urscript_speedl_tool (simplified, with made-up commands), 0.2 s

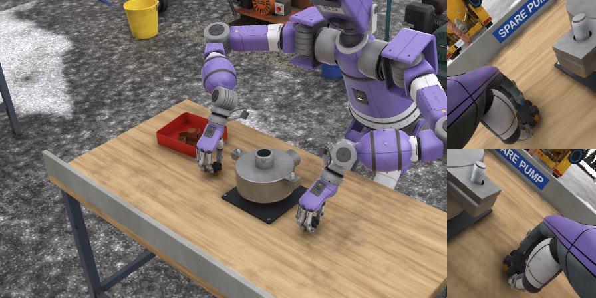R -124 1168 1671, 0 100 0, -59 0 -81, 33, tips 15 22 124, 21 68 126, 4 71 125, -13 64 121. L 159 1168 1364, 0 100 0, 82 0 58, 32, tips 15 -23 124, 21 -69 125, 4 -72 125, -12 -65 121. Base. Camera 1200, -4 55 83, 100 8 0

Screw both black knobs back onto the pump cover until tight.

right: speedl(in_tool([0.011, -0.001, -0.081, 0.00, 0.00, -0.13]), a=5)
right: rq_move(207)
right: set_thumb([-0.001, -0.005, 0.002])
right: set_index([-0.003, -0.005, -0.005])
right: set_middle([0.000, -0.014, -0.002])
right: set_ring([0.000, -0.010, 0.000])
left: speedl(in_tool([0.002, 0.002, -0.063, 0.00, 0.00, -0.17]), a=5)
left: rq_move(209)
left: set_thumb([0.000, 0.000, 0.000])
left: set_index([0.000, 0.000, 0.000])
left: set_middle([0.004, 0.006, -0.004])
left: set_ring([0.000, 0.000, 0.000])
set_base([0.000, 0.000, 0.00])
